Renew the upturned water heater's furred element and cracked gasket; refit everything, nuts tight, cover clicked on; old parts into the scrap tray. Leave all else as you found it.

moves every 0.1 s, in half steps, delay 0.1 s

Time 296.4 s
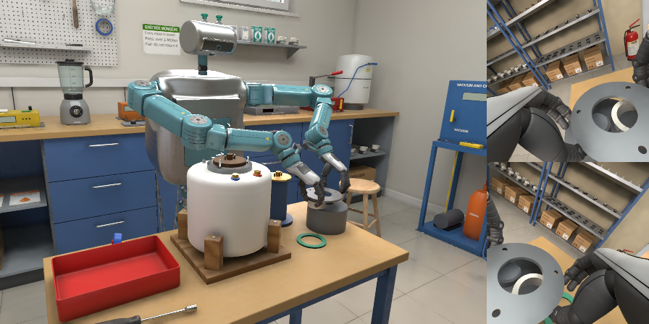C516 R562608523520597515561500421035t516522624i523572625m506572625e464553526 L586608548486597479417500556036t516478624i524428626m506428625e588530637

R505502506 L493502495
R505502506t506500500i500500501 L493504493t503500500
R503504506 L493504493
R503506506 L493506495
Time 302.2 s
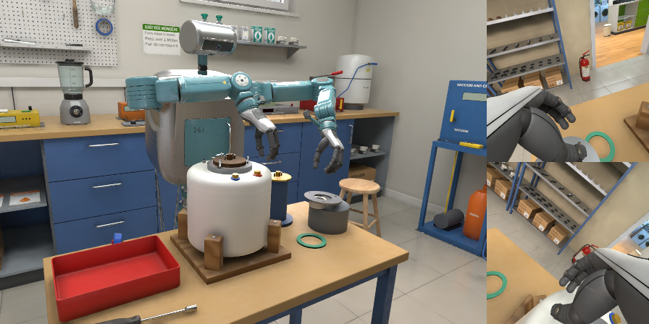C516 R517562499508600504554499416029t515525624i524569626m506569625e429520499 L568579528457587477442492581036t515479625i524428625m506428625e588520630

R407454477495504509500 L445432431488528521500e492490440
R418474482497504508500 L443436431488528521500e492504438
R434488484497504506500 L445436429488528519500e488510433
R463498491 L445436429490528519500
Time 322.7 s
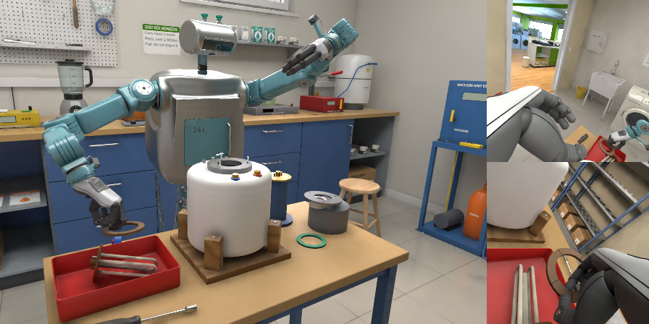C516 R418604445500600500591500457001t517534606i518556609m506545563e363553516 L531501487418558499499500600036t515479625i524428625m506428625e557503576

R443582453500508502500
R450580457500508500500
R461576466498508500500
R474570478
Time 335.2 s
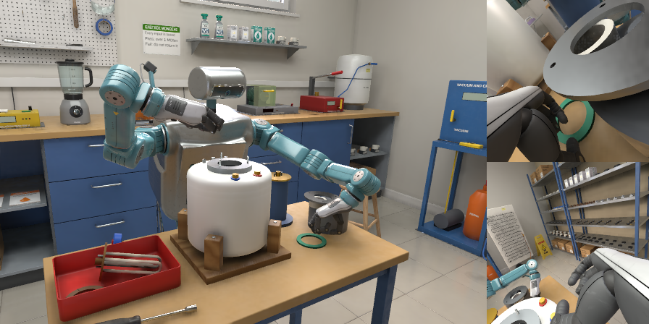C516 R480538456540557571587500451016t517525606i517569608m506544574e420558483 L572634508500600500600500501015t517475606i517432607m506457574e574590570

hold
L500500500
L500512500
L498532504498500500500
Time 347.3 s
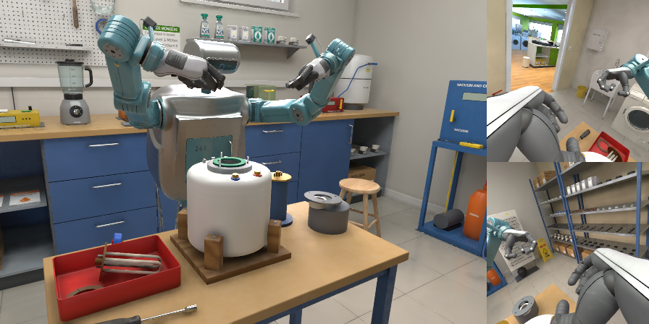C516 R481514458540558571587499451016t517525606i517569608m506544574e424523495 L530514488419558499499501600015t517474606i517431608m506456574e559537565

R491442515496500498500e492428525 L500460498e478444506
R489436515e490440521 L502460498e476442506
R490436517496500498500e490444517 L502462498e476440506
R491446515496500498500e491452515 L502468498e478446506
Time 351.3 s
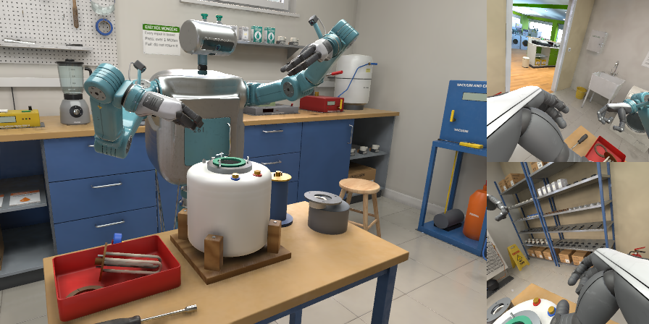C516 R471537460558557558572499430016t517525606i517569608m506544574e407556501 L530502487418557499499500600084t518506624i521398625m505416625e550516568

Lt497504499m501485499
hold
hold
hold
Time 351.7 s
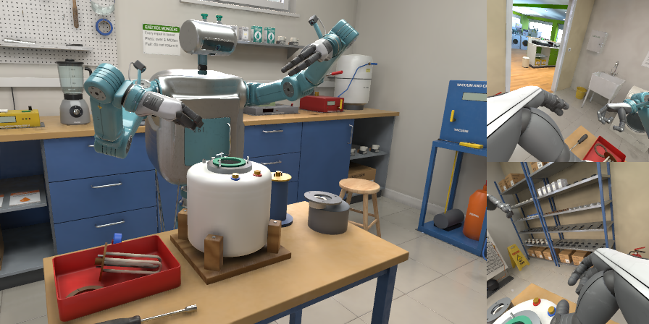C516 R471537460558557558572499430016t517525606i517569608m506544574e407556501 L530502487418557499499500600096t515512623i524394624m506394625e550516568

L502510540493526491500t500490501i500504501m500506500
L504520580488552481500t500488501i500510501m500511500
L507526598486566477500t500487501i500513501m500512500
L505524598486568477500t500488500i500512500m500512500e522494516
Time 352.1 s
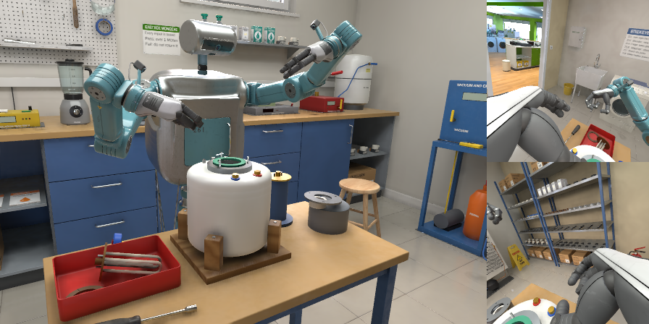C516 R471537460558557558572499430016t517525606i517569608m506544574e407556501 L531505498425564514522505597086t515503624i524402626m506402625e552517569

L502524600486568477500t500487500i500511500m500512500e528500519
L504526602486566477500t500487500i500511500m500512500e534506523
L502524602486568477500t500487500i500511500m500512500e537498533
L500530600486568479500t500488500i500511500m500512500e548490544
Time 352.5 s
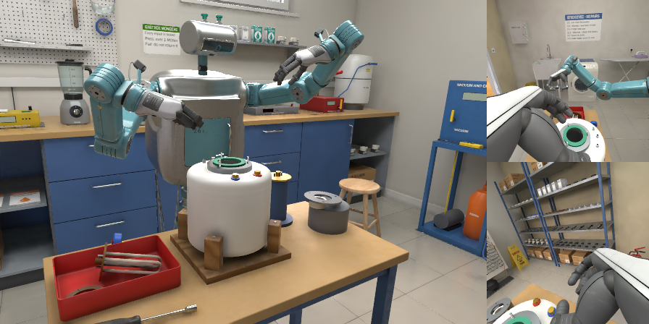C516 R471537460558557558572499430016t517525606i517569608m506544574e407557501 L533511520449578536566508575057t515488624i524416626m506416625e558518572

L501538590486568483500t500490500i500512500m500512500e547488548
L502550580485568487500t500501500i500501500m500501500e540492544
L500562566481566492500t500496499i500503499m500502499e534502537
L499574552480566496500t500498500i500504500m500504500e525516526
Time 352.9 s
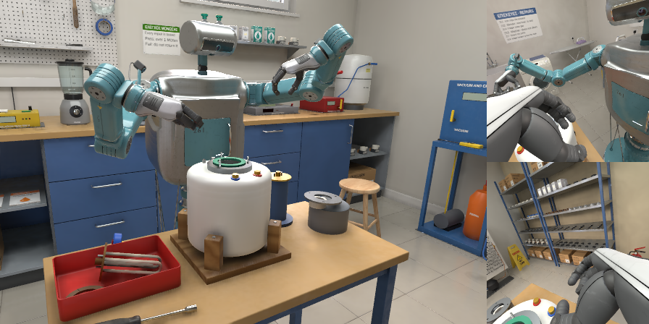C516 R471537460558557558572499430016t517525606i517569608m506544574e407557501 L535520538480588544594505535039t515480624i524425626m506426625e568516582

L499586536478566500500m500505500e518524518
L498596526476566504500t500497500i500504500e513532511
L500602520475566508500t500496500e508542503
L500604516475566508500t500499500m500501500e507540505
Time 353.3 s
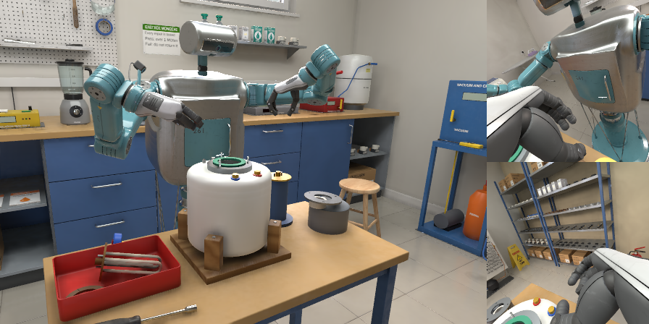C516 R471538460558557558572499430016t517525606i517569608m506544574e407557501 L536539545497594533599507486031t515476624i524431625m506430625e572521586

L500604516475566508500t500499500i500502500e507532505
L500604516475566508500t500501500i500500501e507520507
L502604516475566508500i500499500e507510511
L502604516475564508500i500499500e507502511
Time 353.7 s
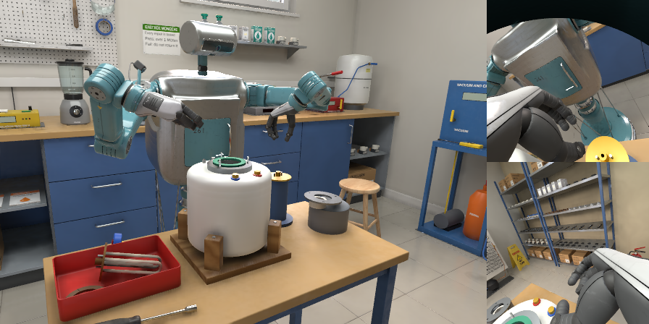C516 R471537460558557558572499430016t517525606i517569608m506544574e407557501 L536561548503599515580507441029t515475624i524431626m506431625e574528587

L501602514479556508500e507508509
L501592510482544506500e505522508
L501556506490526503500e502520504
L500520502
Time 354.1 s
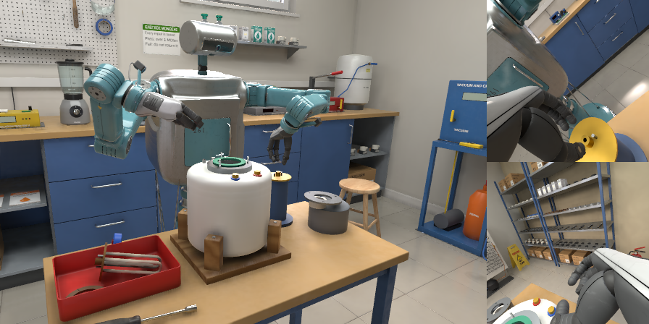C516 R471538460558557558572499430016t517525606i517569608m506544574e407557501 L536582550501600501553500415030t515476624i524431625m506431625e575531589

L500502500
hold
hold
L500520500500498500500
L498542500500496500500
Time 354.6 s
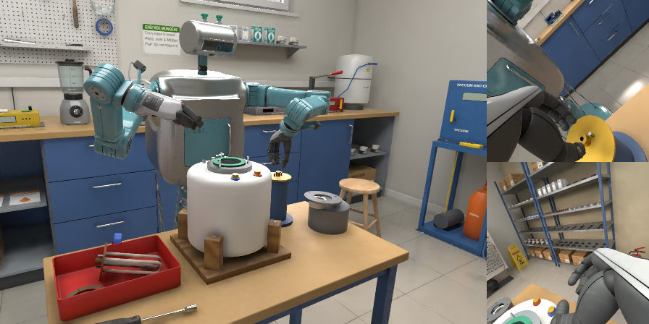C516 R471537460558557558572499430016t517525606i517569608m506544574e407557501 L536583550501600500552500414030t515476624i524431625m506431625e575532589

L498548500
L500538500
L500522500
hold
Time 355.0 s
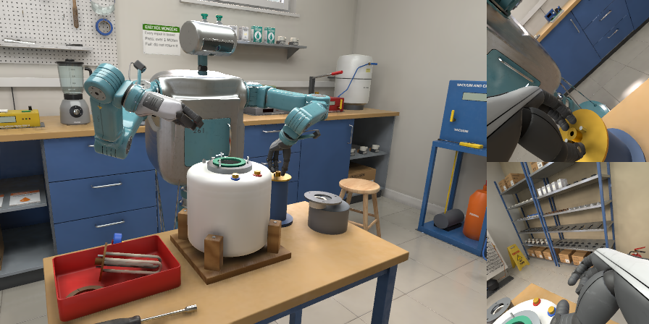C516 R471537460558557558572499430016t517525606i517569608m506544574e407557501 L536591550501600500553500415030t515476624i524431625m506431625e575536589

hold
Lt500498500i500503500m500502500
Lt500496500i500505500m500505500
Lt500496500i500505500
Lt500496500i500506500m500505500
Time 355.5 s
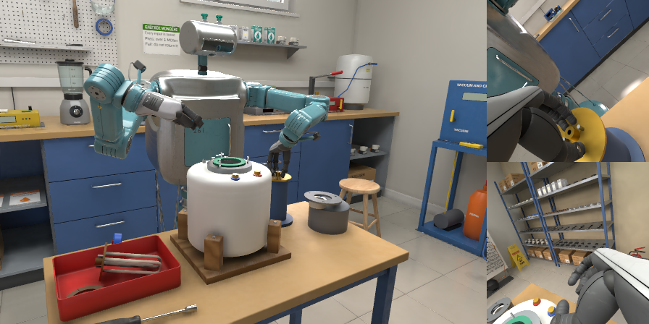C516 R471537460558557558572499430016t517525606i517569608m506544574e407557501 L536592550501600500553500415027t515474624i524433626m506433625e575537589

Lt500496500i500506500m500505500
Lt500496500i500506500m500505500
Lt500496500i500506500m500505500
Lt500496500i500506500m501500500
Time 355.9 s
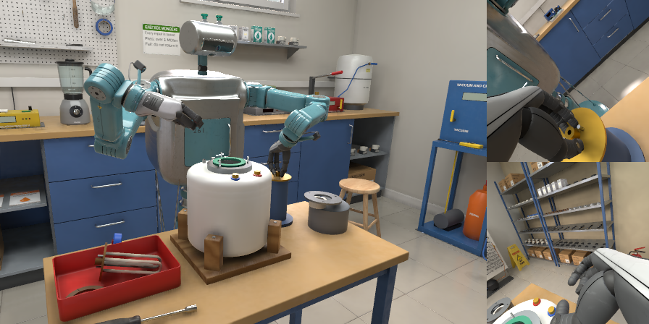C516 R471537460558557558572499430016t517525606i517569608m506544574e407557501 L536592550501600500553500415015t515470624i524440626m506438625e575537589

Lt500496500i500503500m500499500
Lt500495499i499503499m500503499
Lt501485495i498507497m499508497
Lt502479491i497511495m499511495
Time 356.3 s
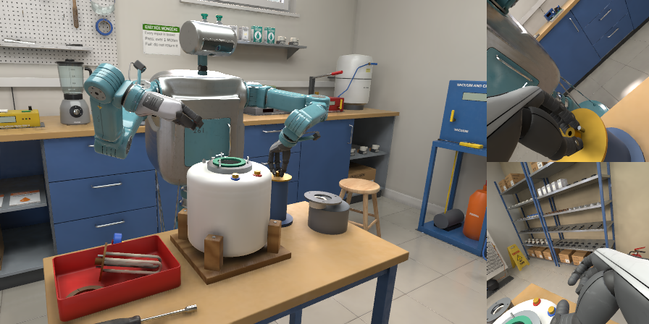C516 R471537460558557558572499430016t517525606i517569608m506544574e407557501 L536592550501600500553500415012t516468625i524443626m506439625e575537589

Lt501483493i498508496m499508496
Lt501483494i498509497m500510496
Lt501484495i499508498
L500492500
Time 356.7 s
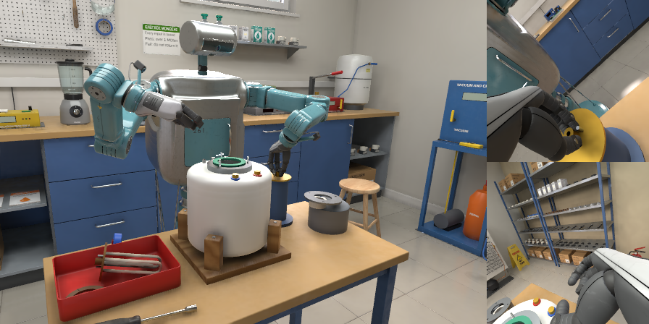C516 R471537460558557558572499430016t517525606i517569608m506544574e407557501 L536592550501600500553500415007t516465623i523445625m506441625e575537589

L500484500t501483494
L500468500t501481493i498508496m499511495
L500456500t501479492i497509496m499513494e502474500
L500448500t502477490i497510495m499514493e502468500
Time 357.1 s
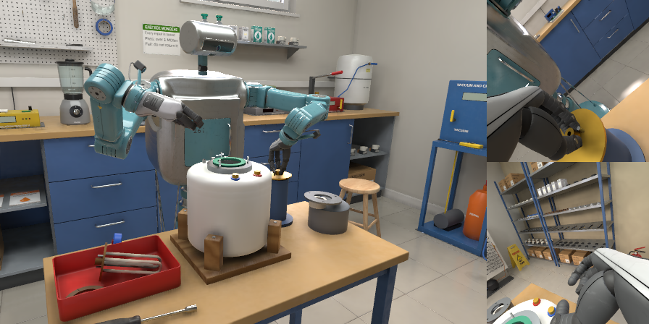C516 R471538460558557558572499430016t517525606i517569608m506544574e407557501 L536589550501600500553500415007t516465624i524446625m507441626e575536589

L500444500t502476490
L500460500i498510496m498515493
L500484500
hold
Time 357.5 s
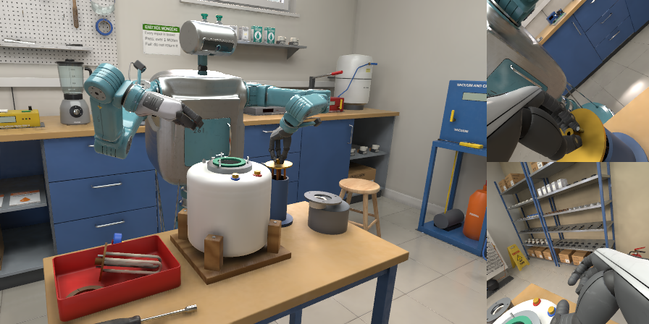C516 R471537460558557558572499430016t517525606i517569608m506544574e407557501 L536580550501600500553499415006t516465624i524446625m507441625e575530590

hold
hold
hold
L498498500
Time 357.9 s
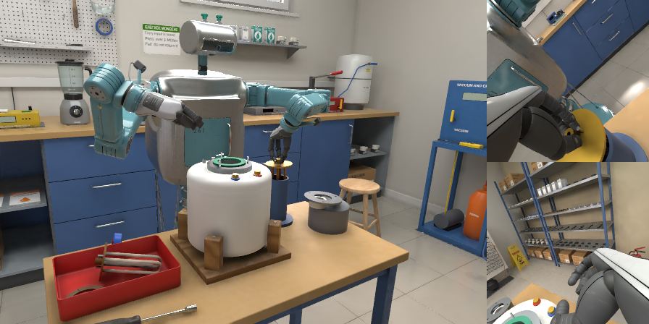C516 R471537460558557558572499430016t517525606i517569608m506544574e407557501 L536580550501600500553500415006t516465624i524446625m505441626e575530589

hold
hold
hold
L502476502501500506500e502482504
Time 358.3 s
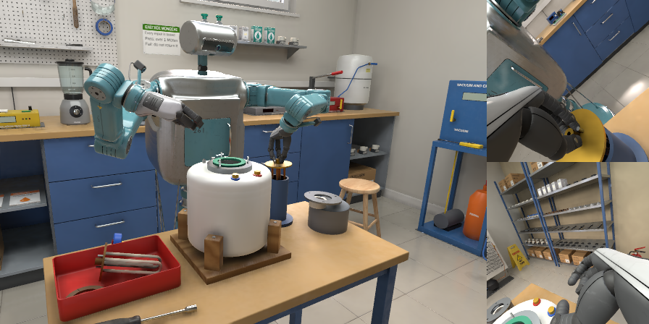C516 R471537460558557558572499430016t517525606i517569608m506544574e407557501 L536580550501600500553500415006t516465624i524446625m505441626e575530589

L502452502501500510500t501476490e502464504
L502430500e500456502
L500420500502500504500e498460502
L500412500e494458497
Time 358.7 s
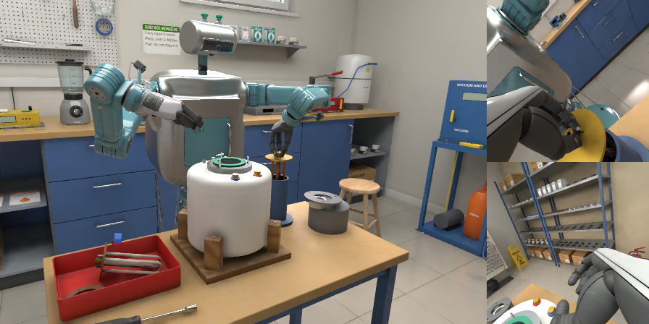C516 R471537460558557558572499430016t517525606i517569608m506544574e407557501 L536572550496600500553502415006t516465624i524446625m505441626e575525590

L500410500e492456497
L500408500e490454497
L496410498500494500500e488448499
L484428481500466500500t500476490m501515492e490456503
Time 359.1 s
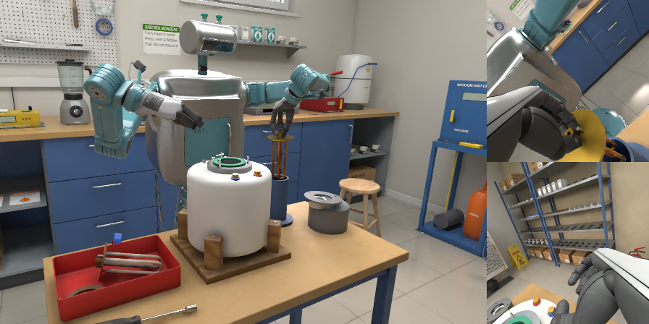C516 R471537460558557558572499430016t517525606i517569608m506544574e407557501 L536553550495600501553504415006t516465624i524446625m505441626e574516590

L470448461500434500500e495468507
L463458451500416500500e501482512
L463460449500412500500e506482518
L463458449498412500500e504474522
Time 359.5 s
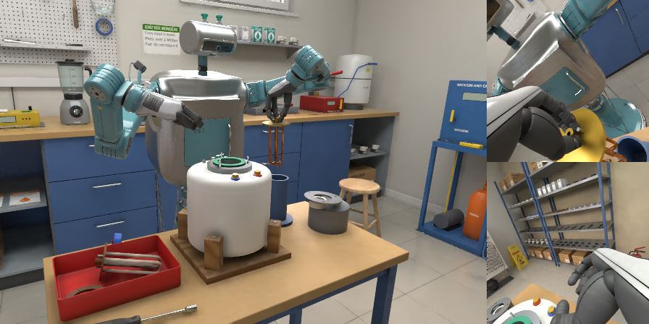C516 R471538460558557558572499430016t517525606i517569608m506544574e407557501 L531541543496600500582503442006t515465624i524447625m508440626e573509591

L461458451498414500500i498507497e504472526
L461460449498414502500e503468528
L461460449498412502500e496458524
L461460449498412500500e488448525
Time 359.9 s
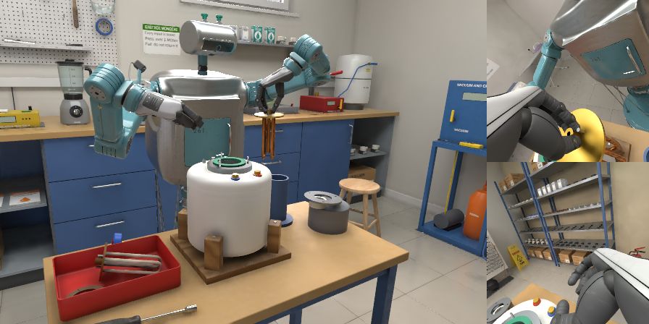C516 R471537460558557558572499430016t517525606i517569608m506544574e407557501 L522533533497600497600503502006t514465624i524448625m509440626e573503595

L461462449498414500500t503476490m497517491e480442520
L461468445498414500500e465432513
L458470444498412500500e447418509
L456474444498412500500e426410503
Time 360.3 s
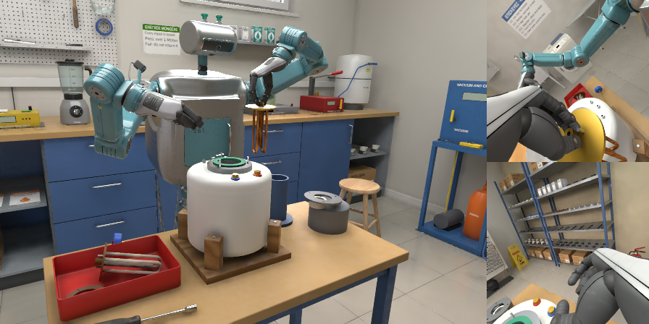C516 R471537460558557558572499430016t517525606i517569608m506544574e407557501 L514526522499600496580503560006t515465624i524448625m509440626e568490598

L456476444498414500500e405410495
L456480442498414498500e386420483
L456482440498412498500e386446465
L456482440496412498500e394478446
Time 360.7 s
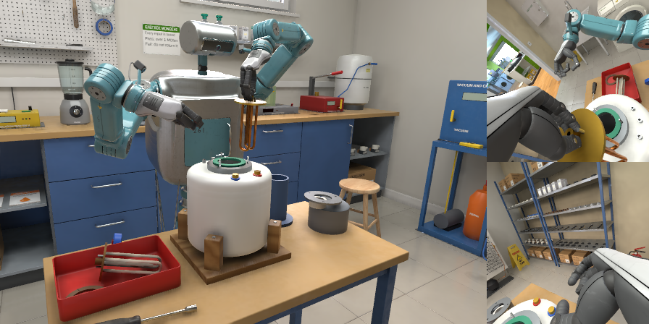C516 R471538460558557558572499430016t517525606i517569608m506544574e407557501 L505521511502600497529503596006t515465624i524447625m508440626e549473597

L456482440496414498500t503476490m497518490e399506429
L458484440498414498500e397530415
L461488445498422498500e399548413
L472510464498448498500e436546438
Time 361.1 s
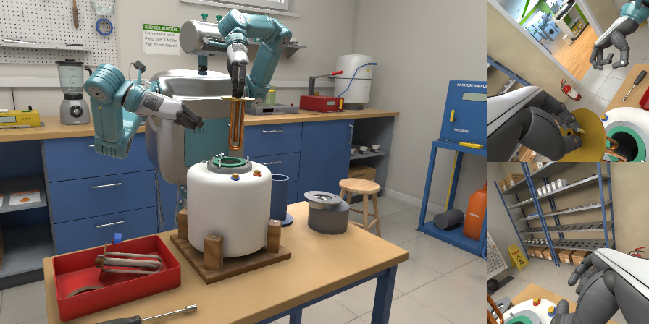C516 R471538460558557558572499430016t517525606i517569608m506544574e407557501 L496518498504600498467503594006t515465624i524448624m510440626e527473583

L489530485498476498500t504476490i498506498m494519490e481534466
L500524498498492500500
L500508502500498500500
L500498500i498508497m500515492
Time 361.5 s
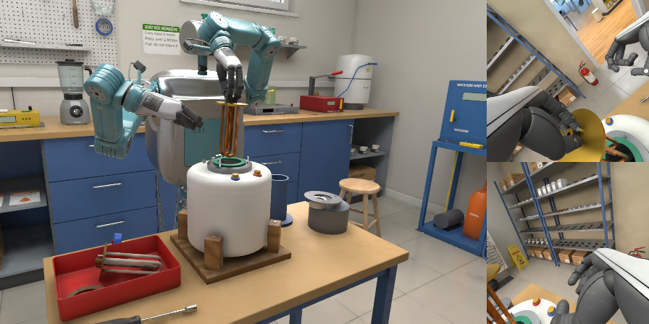C516 R471538460558557558572499430016t517525606i517569608m506544574e407557501 L492522494505600498444504583006t517465624i524446625m505442625e520480575

hold
hold
L500498500498500500500t498476490i498509496m502513493
L498496500498500502500e510506497
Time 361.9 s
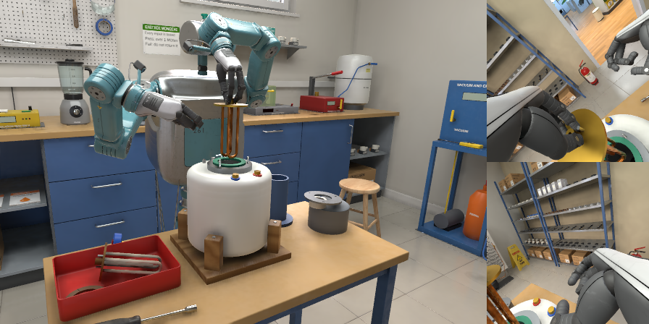C516 R471537460558557558572499430016t517525606i517569608m506544574e407557501 L492522494505600498444504583005t519465624i524446625m503444624e520480574

L498496500498500502500e514510495
L500500500498500502500e514510495
L500512500e515514493
L498524500t497476490m501514492e519522488
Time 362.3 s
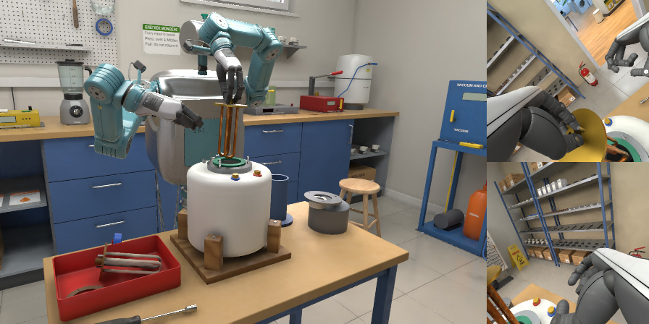C516 R471538460558557558572499430016t517525606i517569608m506544574e407557501 L492523493504600497444505583005t519465624i524446625m504443625e522482573

L498540500e523530484
L500552500e525532486
L500564500e528544481
L500570500e530554477
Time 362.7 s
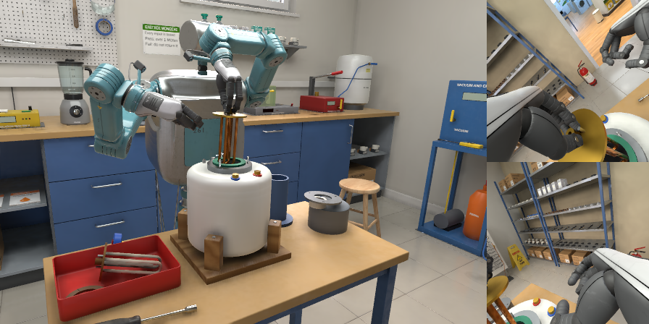C516 R471538460558557558572499430016t517525606i517569608m506544574e407557501 L492531493504600497444505583006t518465624i525446625m507441625e526488570

L500574500e528564473
L500574500t497477490i497507497e524566476
L500574500e518560480
L500568500e515558485
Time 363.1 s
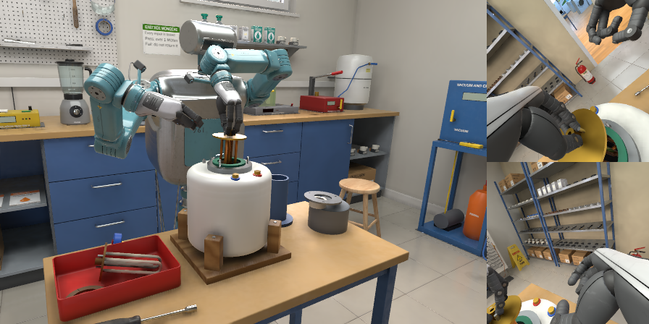C516 R471537460558557558572499430016t517525606i517569608m506544574e407557501 L492547493504600497444505583006t517465624i524447625m507441625e531501564

L500542502
L498514502
hold
hold
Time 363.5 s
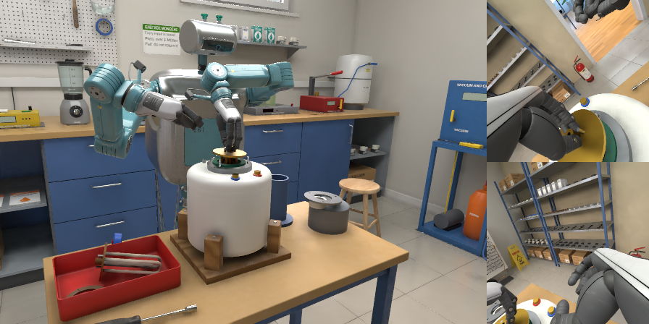C516 R471537460558557558572499430016t517525606i517569608m506544574e407556501 L492557493504600497444505583006t515465624i523447625m508441625e533509562

hold
Li499506498m498518491
hold
L500494500
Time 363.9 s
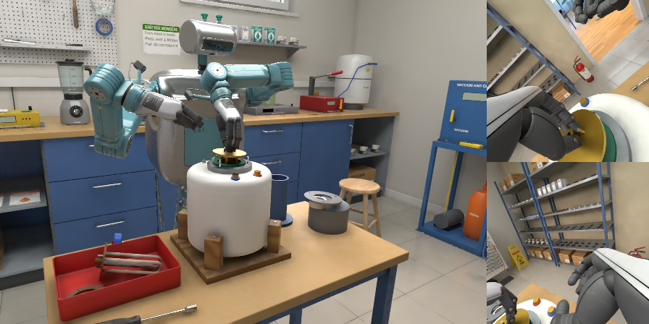C516 R471538460558557558572499430016t517525606i517569608m506544574e407556501 L492557493504600497444505583006t515465624i523447625m508441625e533508562

Lt501475490i499503498m494518490
hold
Lt504475490i499502499
hold
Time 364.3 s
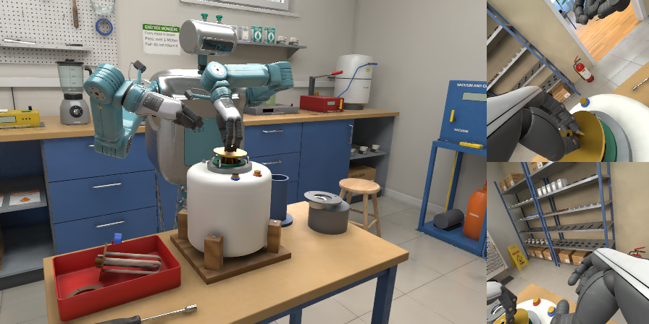C516 R471538460558557558572499430016t517525606i517569608m506544574e407556501 L492556493504600497444505583006t513465623i523447624m504441626e533508562

Lt503477491i499508498
hold
Lt499477491i498510497
hold
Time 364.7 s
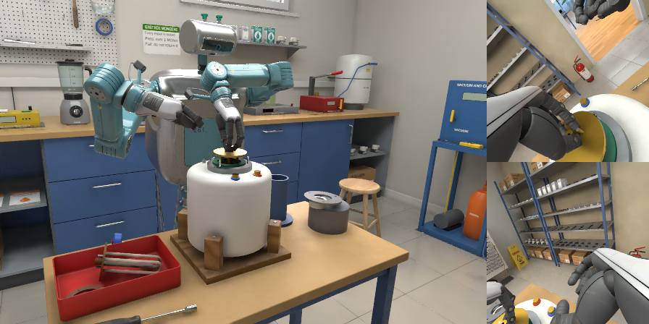C516 R471538460558557558572499430016t517525606i517569608m506544574e407556501 L492556493504600497444505583005t516464624i524445626m502443624e533508562

hold
L498498502
L498500502
L500504500
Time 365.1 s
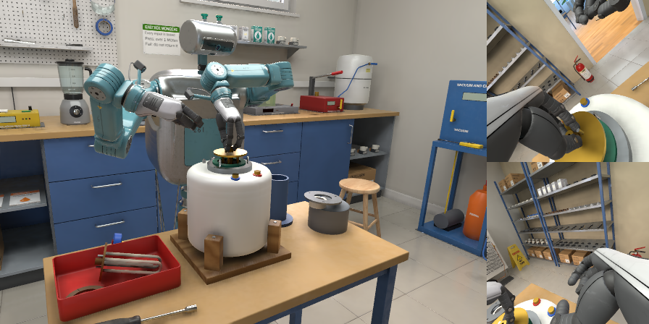C516 R471538460558557558572499430016t517525606i517569608m506544574e407556501 L492556493504600497444505583005t516465624i523446626m502443624e533508562

L500508500t498476490
L500512500
L498516502
L500518502
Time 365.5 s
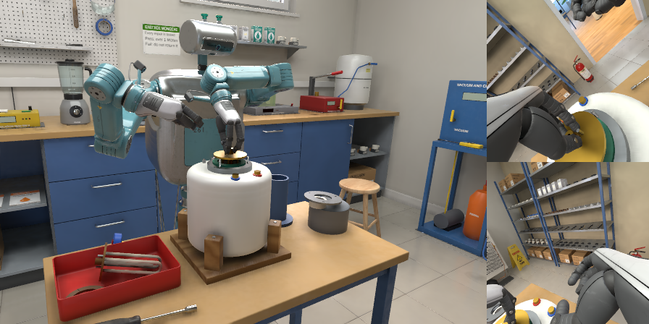C516 R471538460558557558572499430016t517525606i517569608m506544574e407556501 L492559493504600497444505583005t516465624i523446626m502443624e533509562

L500516500
L500512500t497476490i498509496e506520497
Le504516498
hold
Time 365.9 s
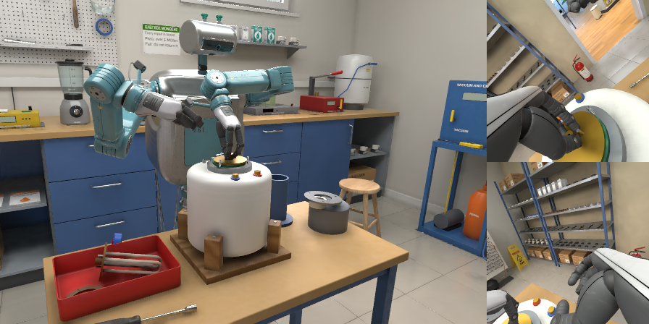C516 R471538460558557558572499430016t517525606i517569608m506544574e407557501 L492562493504600497444505583005t515465624i523446626m502443624e534513561

L500500500500500500500
hold
hold
L500498500t496479491i499507497
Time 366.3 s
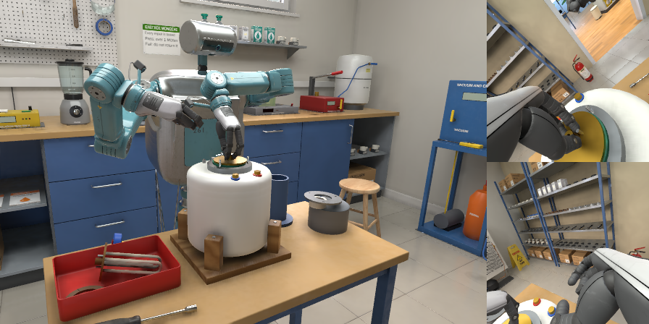C516 R471537460558557558572499430016t517525606i517569608m506544574e407557501 L492563493504600496444505583005t515465624i523446625m502443624e534513561

L500500500t497486495i499504499m504511495
Lt499495499i500501500m501504499
Lt501500500i500499500m499500500
Lt500501500i500498500m498499500
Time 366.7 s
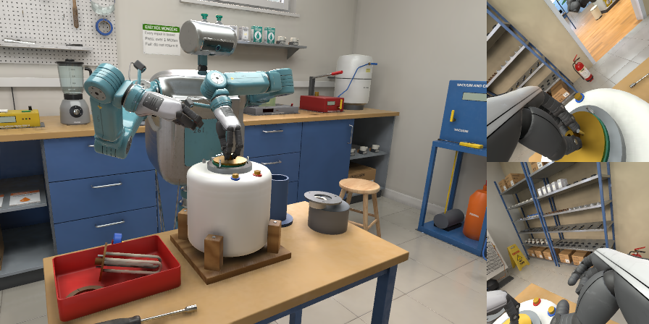C516 R471537460558557558572499430016t517525606i517569608m506544574e407557501 L492562493504600496444505583008t515467624i523446626m503442625e534513561

Li500498499m499498499
Lt500501500i500497500
Lt500501499i500498500m499499499
Lm499499500
